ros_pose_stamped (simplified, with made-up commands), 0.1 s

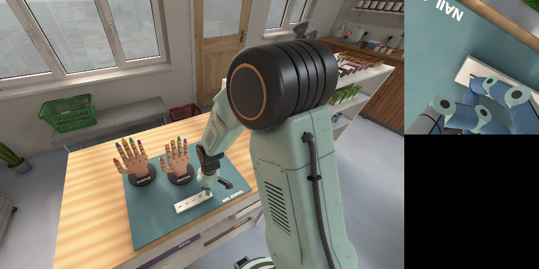R 351 -4 58, 0 0 -100, 0 100 0, 13, tips 0 27 101, 7 4 147, -7 4 147. Base. Camera 47 173 712, 66 -32 -68, -44 -90 0
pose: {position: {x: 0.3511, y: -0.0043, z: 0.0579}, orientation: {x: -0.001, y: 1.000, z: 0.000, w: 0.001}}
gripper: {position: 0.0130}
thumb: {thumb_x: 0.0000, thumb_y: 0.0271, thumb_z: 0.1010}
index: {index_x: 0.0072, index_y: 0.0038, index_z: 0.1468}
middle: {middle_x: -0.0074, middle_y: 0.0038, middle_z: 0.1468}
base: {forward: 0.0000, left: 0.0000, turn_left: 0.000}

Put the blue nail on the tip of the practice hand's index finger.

pose: {position: {x: 0.3546, y: 0.0029, z: 0.0909}, orientation: {x: -0.001, y: 1.000, z: 0.000, w: 0.001}}
gripper: {position: 0.0000}
thumb: {thumb_x: 0.0000, thumb_y: 0.0265, thumb_z: 0.1002}
index: {index_x: 0.0026, index_y: 0.0031, index_z: 0.1450}
middle: {middle_x: -0.0029, middle_y: 0.0031, middle_z: 0.1450}
